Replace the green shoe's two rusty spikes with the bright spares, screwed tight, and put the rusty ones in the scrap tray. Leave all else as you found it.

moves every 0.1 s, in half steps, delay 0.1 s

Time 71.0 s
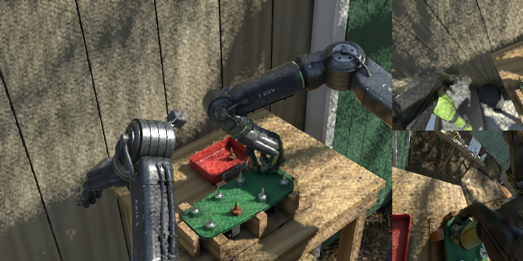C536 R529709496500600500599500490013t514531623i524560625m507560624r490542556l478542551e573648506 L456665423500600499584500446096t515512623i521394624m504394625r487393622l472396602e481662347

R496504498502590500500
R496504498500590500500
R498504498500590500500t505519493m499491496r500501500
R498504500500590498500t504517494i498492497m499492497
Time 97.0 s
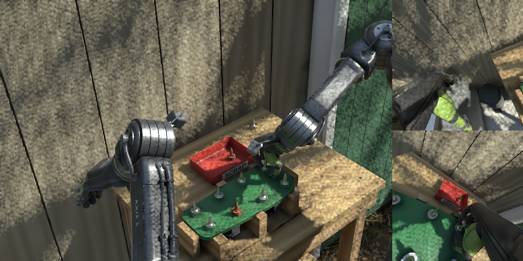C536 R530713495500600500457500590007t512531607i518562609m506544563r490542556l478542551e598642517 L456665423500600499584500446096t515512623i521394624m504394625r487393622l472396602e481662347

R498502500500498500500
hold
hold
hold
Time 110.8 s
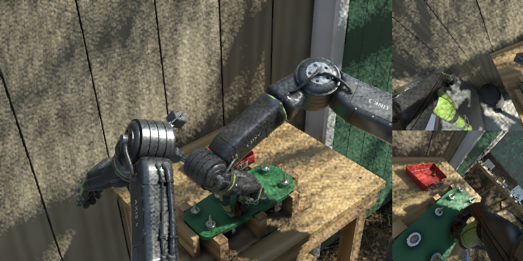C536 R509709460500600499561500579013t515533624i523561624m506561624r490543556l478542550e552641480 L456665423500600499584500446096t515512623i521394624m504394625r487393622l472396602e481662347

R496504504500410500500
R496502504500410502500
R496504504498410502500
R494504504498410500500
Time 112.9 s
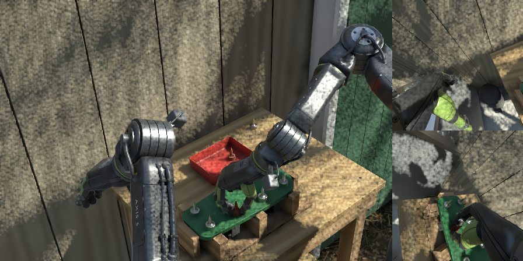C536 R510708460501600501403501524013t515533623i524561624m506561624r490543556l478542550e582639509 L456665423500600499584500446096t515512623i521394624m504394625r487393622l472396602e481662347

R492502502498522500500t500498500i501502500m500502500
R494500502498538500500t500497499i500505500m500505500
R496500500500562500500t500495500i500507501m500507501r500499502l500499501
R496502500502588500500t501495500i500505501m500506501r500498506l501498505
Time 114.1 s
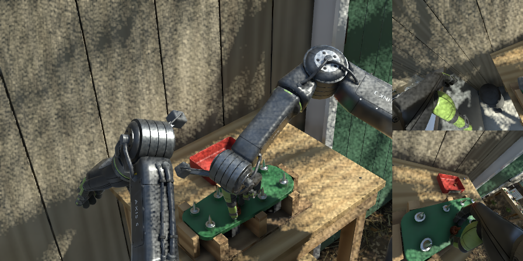C536 R509708460500600500534500594030t515524624i524569625m507569625r490539564l479539559e555638482 L456666423500600499584500446096t515512623i521394624m504394625r487393622l472396602e481662347

R496502498500602500500r500501501e482538496
R496504500500604500500
R498504500500604498500
R498504498502604498500
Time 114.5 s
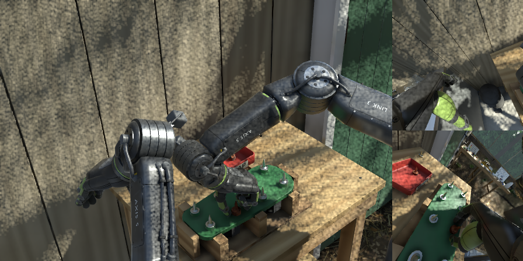C536 R509708460500600500591500542031t515524624i524569625m507570625r490540566l479539560e551645478 L456666423500600499584500446096t515512623i521394624m504394625r487393622l472396602e481662347

R498504498502602500500e515508532
R496504498502602500500
R496504498502604500500
R496504500500604500500
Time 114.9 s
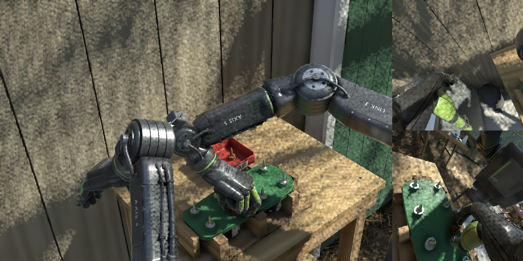C536 R510708460500600500597500474031t515524624i524569625m507570625r490540566l479539560e553648484 L456666423500600499584500446096t515512623i521394624m504394625r487393622l472396602e481662347

R496504500500602500500
R496504498502604500500
R498504498502604500500
R498504500500602500500
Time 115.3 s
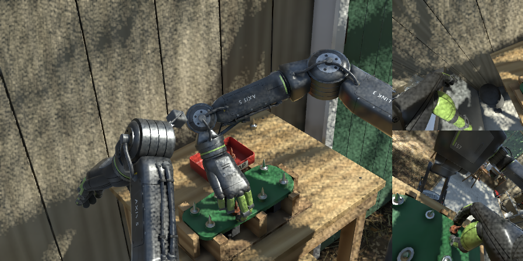C536 R509708460501600501541500409031t515524624i524569625m507570625r490540566l479539560e564646498 L456665423500600499584500446096t515512623i521394624m504394625r487393622l472396602e481662347

R498504500500588500500
R496504500500568502500
R496504500500544502500
R498504500500524500500
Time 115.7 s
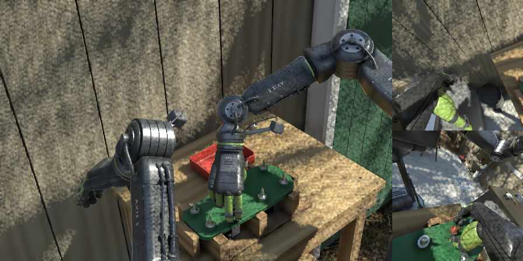C536 R509708460501600500476500403031t515524624i524569625m507570625r490540566l479539560e578640507 L456665423500600499584500446096t515512623i521394624m504394625r487393622l472396602e481662347

R498504500500510500500
hold
hold
Rt500507500i500492500m500492500
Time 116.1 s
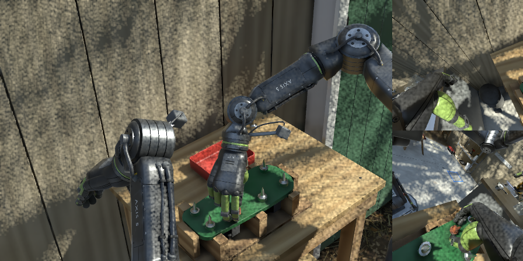C536 R509708460500600499465499406031t515524624i524569625m507570625r490540566l479539560e580638507 L456665423500600499584500446096t515512623i521394624m504394625r487393622l472396602e481662347

Rt500501500i500499500m500499500
R498504500502498500500t501508499i499495499m500496499r500500499l500500499
R498504500502496500500t502517495i499492497m499493497r500500497l501500497
R498502498500490498500t503525492i499487496m499488496
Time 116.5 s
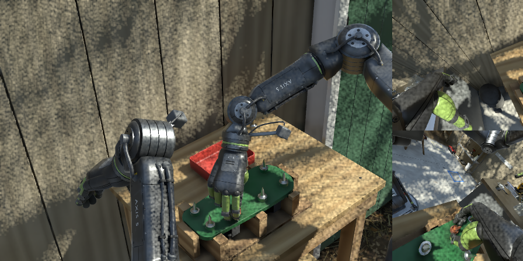C536 R509709460500600500466500406022t515529624i523565625m507566624r490540565l479539559e580638507 L456665423500600499584500446096t515512623i521394624m504394625r487393622l472396602e481662347

R498502496498478498500i499490497r500500497
R496502496500462500500t502520493i498489497r500500497l501500497
R498502496500438500500t502521493i498489497m500493498
R498502498500418500500r500500497
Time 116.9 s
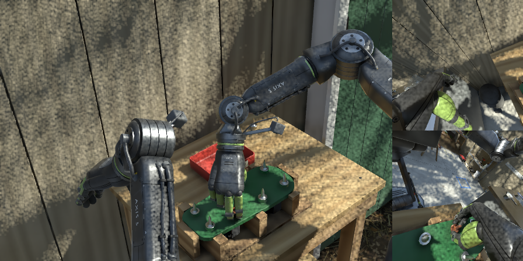C536 R509709460500600500487500401013t516533623i523562625m506561623r491540561l479539556e577641507 L456665423500600499584500446096t515512623i521394624m504394625r487393622l472396602e481662347

R498504498498408500500t501522492i499489496m500492497r500500497l500500498
R500506498498408500500
R500506498500408500500
R500504498500408500500r499501498l500501498
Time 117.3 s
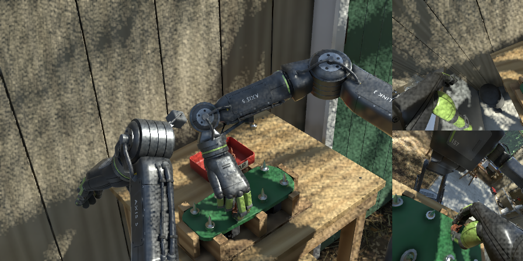C536 R509709460500600500552500415013t516533623i524561624m506561624r491540558l479539553e564648498 L455666423500600499584500446096t515512623i521394624m504394625r487393622l472396602e481662347

R500504500500408498500
R500506500500408498500
R498506500500408500500
R498504502500408500500r500502499l500501499
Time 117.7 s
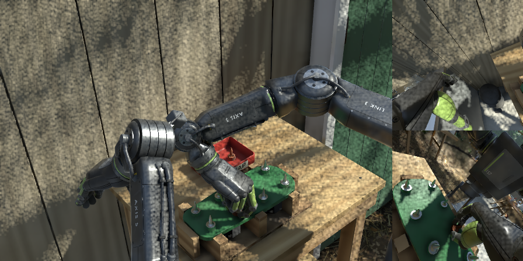C536 R509709460500600499594500467013t516533623i524561624m506561624r490541557l479540552e553651486 L456665423500600499584500446096t515512623i521394624m504394625r487393622l472396602e481662347

R498504502502408500500
R498504504502408500500
R498504504500410500500
R496504504500412498500
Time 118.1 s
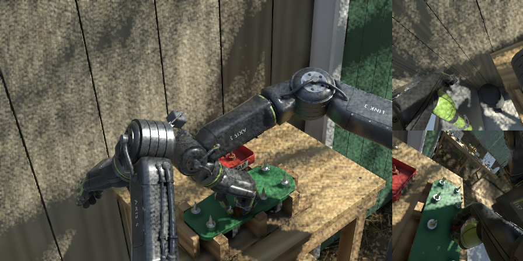C536 R510709460500600499596500528013t516533623i524561624m506561624r490542556l478541551e550648480 L456665423500600499584500446096t515512623i521394624m504394625r487393622l472396602e481662347

R496504504500410500500
R496504504500410500500
R498504504500410500500
R496504504500410500500
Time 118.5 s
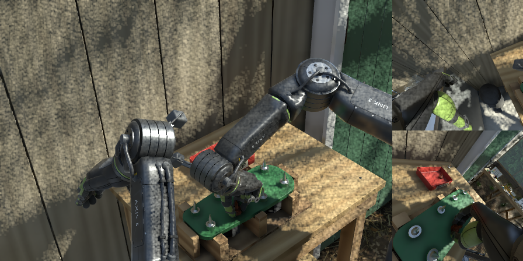C536 R509709460501600500550500587013t515533624i524561624m506561624r490542556l478541551e552644481 L456665423500600499584500446096t515512623i521394624m504394625r487393622l472396602e481662347

R496504504500410500500
R494502504498410502500
R494504504498410502500
R494504504500410502500
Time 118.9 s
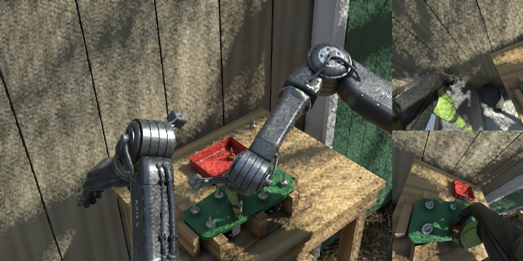C536 R509708460501600500483501599013t515532624i524560624m506561624r490542556l478541551e559639489 L456665423500600499584500446096t515512623i521394624m504394625r487393622l472396602e481662347

R494504504500410500500
R492504502498410500500
R492504502498410500500
R492502502498416502500
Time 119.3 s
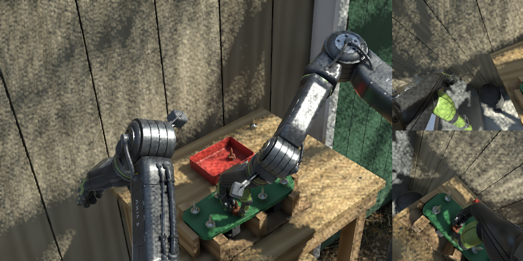C536 R509708460501600500424501565013t515532624i524560624m506560624r490542556l478541551e570638500 L456665423500600499584500446096t515512623i521394624m504394625r487393622l472396602e481662347

R494502502498432502500
R492504500498454500500
R492504500498478500500
hold
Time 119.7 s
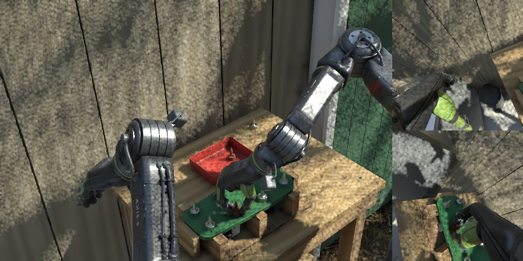C536 R509708460501600501403501526013t516532624i524560624m506560624r490542556l478541551e581641509 L456665423500600499584500446096t515512623i521394624m504394625r487393622l472396602e481662347

R494502502498500502500
hold
hold
R496502500500500500500
hold
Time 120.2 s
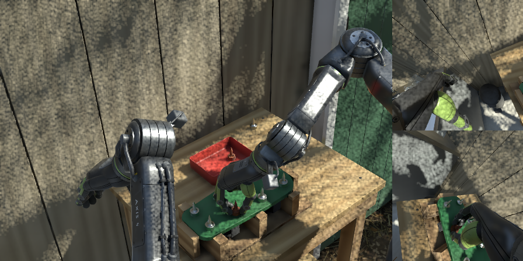C536 R509708460500600501403500525013t516532624i524560624m506560624r490542556l478541551e581642510 L456665423500600499584500446096t515512623i521394624m504394625r487393622l472396602e481662347

R496504500
hold
R498502500500500500500
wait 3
R494502500498506500500t501519492i498491497m500494497r500501500
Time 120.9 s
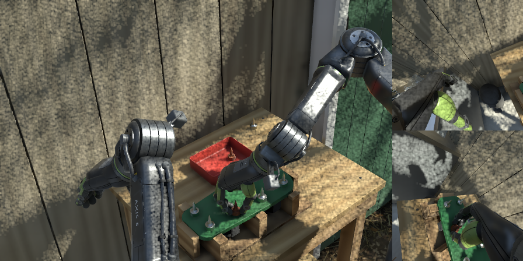C536 R509708460500600501403500524013t516533624i524561624m506560624r490542556l478541551e582642510 L456665423500600499584500446096t515512623i521394624m504394625r487393622l472396602e481662347

R492502502498512500500t500508498i499496499m500497499
R494502502498526500500t500499500i500501500m500501500r500499500
R494502502500544500500t500498500i500503500m500503500r500499500
R494502502502570498500t500497500i500505500m500505500
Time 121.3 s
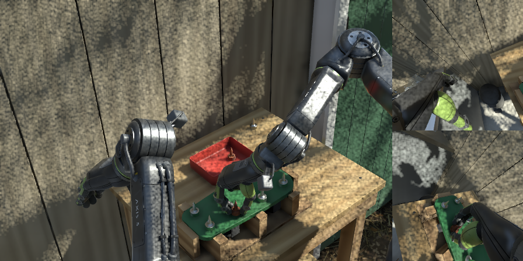C536 R509708460500600499408500538016t515530624i524562624m506561624r490542556l478541551e580641509 L456665423500600499584500446096t515512623i521394624m504394625r487393622l472396602e481662347

R496502500502592498500t500495500i500508501m500507501r500499503l500499501
R496500500502602500500t501495500i500505501r500499504l500498505
R498500500502604500500t501495500i500503501m500504501r500499508l500499504e439492437
R500502498502604498500t500498500l501499506
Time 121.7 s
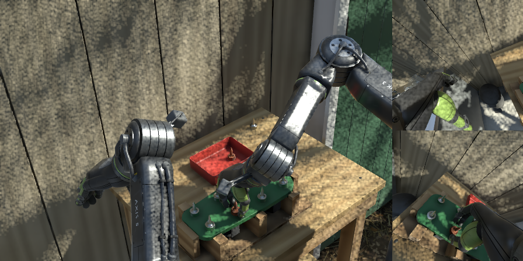C536 R509708461500600500445500583028t515525624i524569625m506567625r490541558l478540552e567639498 L456665423500600499584500446096t515512623i521394624m504394625r487393622l472396602e481662347

R500502498502604498500e453498441
R498502498502604498500t499501500r500500502l501500504e463482437
R498500498502604500500i500501500r500500502l500500502e471484443
R498502498502604500500t500501500
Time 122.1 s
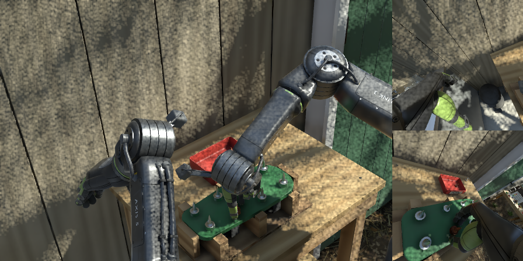C536 R509707460500600500530500595031t515523624i524569626m506569625r490541565l479539559e556638484 L456665423500600499584500446096t515512623i521394624m504394625r487393622l472396602e481662347

R498502498500604500500
R498504498500602500500
R496504498500602498500
R496504498500602498500
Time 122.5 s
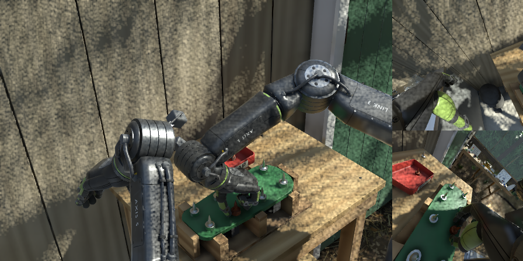C536 R510708460500600500589500545031t515524624i524570626m506569625r490541566l479539559e551643478 L456665423500600499584500446096t515512623i521394624m504394625r487393622l472396602e481662347

R498504500502602500500e507512524
R498504500502604500500
R496504498502604500500
R496504498500604500500
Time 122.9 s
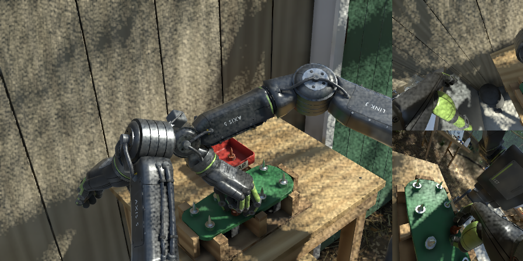C536 R510708460500600500595500468031t515524624i524570626m506569625r490541566l479539559e552647482 L456665423500600499584500446096t515512623i521394624m504394625r487393622l472396602e481662347

R496504498500602500500
R496504498500604500500
R496504498500604500500
R496504500502604500500
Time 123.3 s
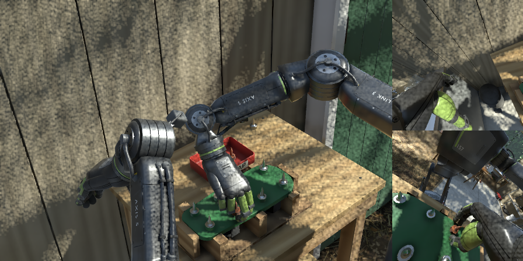C536 R509708460501600500544500410031t515524624i524570626m506569625r490541566l479539559e561647495 L456665423500600499584500446096t515512623i521394624m504394625r487393622l472396602e481662347

R496504500502600500500
R498504498500582500500
R498504498500562500500
R498504500500538502500
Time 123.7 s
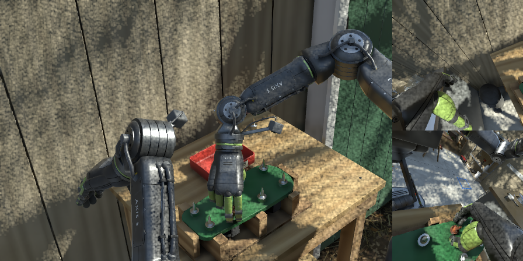C536 R509708460501600500483500401031t515524624i524570626m506569625r490541566l479539559e576640506 L456665423500600499584500446096t515512623i521394624m504394625r487393622l472396602e481662347

R498502500500518502500
R498502500500506500500
hold
hold
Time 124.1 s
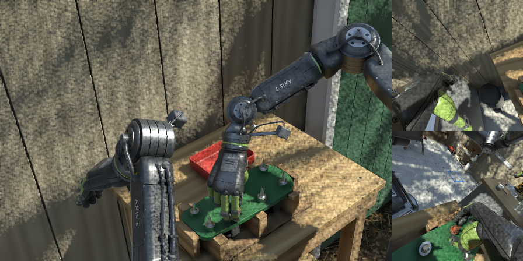C536 R509708460500600500465500406031t515524624i524570626m506569625r490541566l479539559e580637507 L456665423500600499584500446096t515512623i521394624m504394625r487393622l472396602e481662347

Rt500511500i500489500m500490500
R496504500t500505499i499496499m500498499r500500499
R496504500500498500500t500503500i499495499m500497500r500499500
R496504498500496500500t500498500i500495500m500496500
R498504498500488500500i500497501m500497501
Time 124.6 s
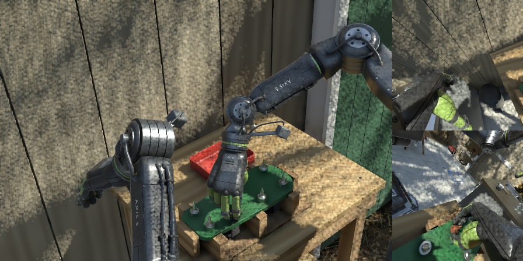C536 R509708460500600500466500406021t515528624i523564625m506565625r490540566l479539559e580638507 L456665423500600499584500446096t515512623i521394624m504394625r487393622l472396602e481662347

R498504500500474500500i500496500m500496500
R498502500500454500500t501508499i499497499m500498499r500501499
R496502500500430500500t501518495i499492497m500493497r500500498l500500498
R496504498500416500500t502523493i498490496m500491496r500500497l501500497
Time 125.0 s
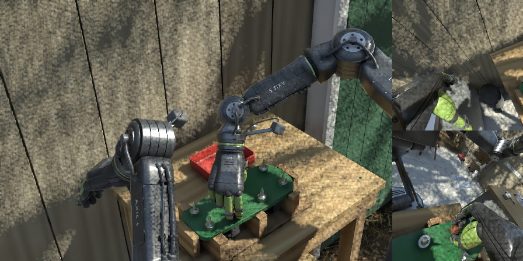C536 R509709460500600500486500401017t515528624i524560625m506561625r490540566l479539559e576641506 L456665423500600499584500446096t515512623i521394624m504394625r487393622l472396602e481662347

R498504498500410500500t501523492i498488496m500491496r500500497
R498504498500408500500t501524491i498488495m500491496r500500497l501501497
R498504498500408500500r500500497
R498504500500410500500r500500497l500500498
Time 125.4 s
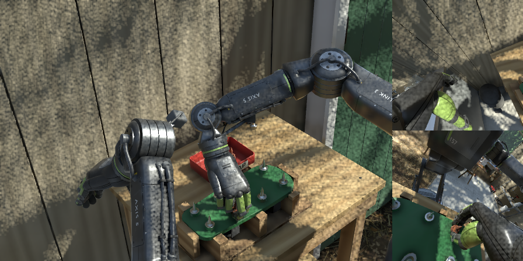C536 R509709460500600500550500413013t516531624i524559625m506559624r490540562l479539556e563648497 L456665423500600499584500446096t515512623i521394624m504394625r487393622l472396602e481662347

R498504500500410498500r500500497l500500498
R496504500500410498500
R496504500500408500500r500501497l500501498
R496504502500410500500
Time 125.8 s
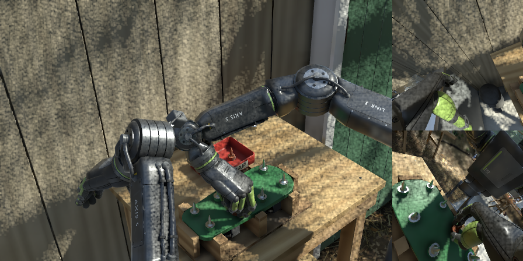C536 R509709460500600499590500456013t515531624i524559625m507559624r491540559l479540554e553651485 L456665423500600499584500446096t515512623i521394624m504394625r487393622l472396602e481662347

R496504502500408500500
R496504502500408500500t502522492m499490495r499501499l500501499
R496504502500410500500t502520493i498489496m499491496
R496504502500410500500t502515495i498492497m499493497r499501499l500501499
